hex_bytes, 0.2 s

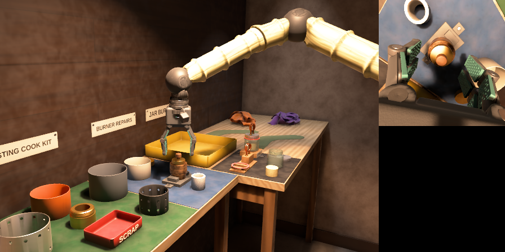R -35 324 1078, -1 100 0, -100 -1 1, 77. Base. Camera 1298, 0 22 98, 100 -1 0

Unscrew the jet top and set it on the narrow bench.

7ED7F799C7F18149814F1800800800
